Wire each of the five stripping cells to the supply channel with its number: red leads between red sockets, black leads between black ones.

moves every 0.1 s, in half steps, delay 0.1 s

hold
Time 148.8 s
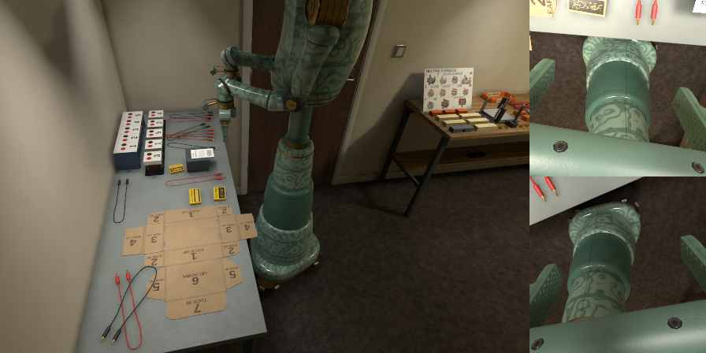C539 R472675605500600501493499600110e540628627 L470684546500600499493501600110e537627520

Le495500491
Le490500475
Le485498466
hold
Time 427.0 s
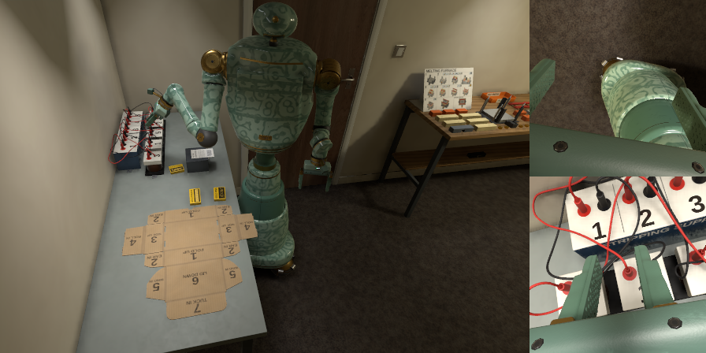C539 R370704597432573489483499599032e448692550 L570730513499598481400500509110e585699591

R563520606e559548630
R566520606500496497500e586540641
R566518604500496497500e554520611
R551514585500496497500e519506567
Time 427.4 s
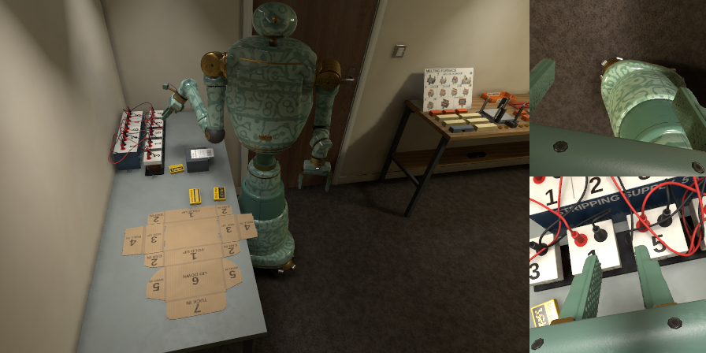C539 R383707618434574487480500598032e457700574 L570730513499598481400500509110e585699591

R533510556e498502535
R515506529e494500515
R506502511e495500504
Re497500500
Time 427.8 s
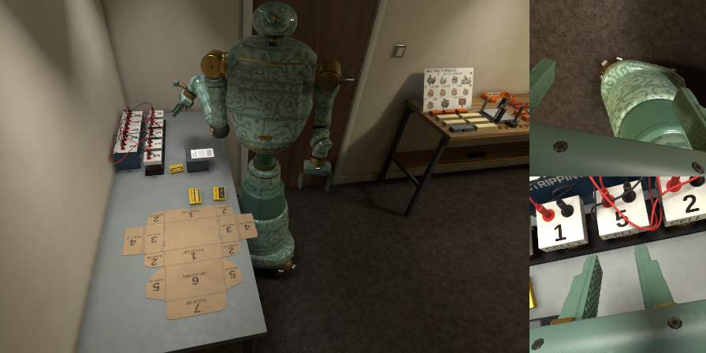C539 R391709631436575485478500597032e459701583 L570730513499598481400500509110e585699591

hold
hold
hold
hold
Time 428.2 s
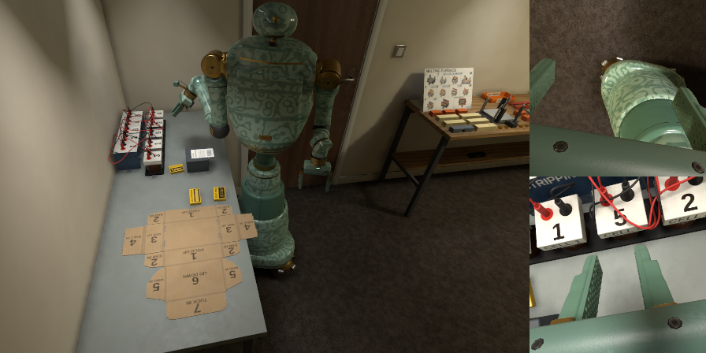C539 R392709632436575486478500598032e459701583 L570730513499598481400500509110e585699591

hold
hold
hold
hold
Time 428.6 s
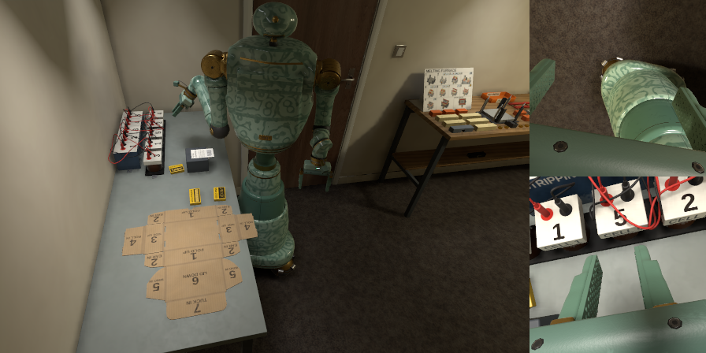C539 R392709632436575486478500598032e459701583 L570730513499598481400500509110e585699591

done
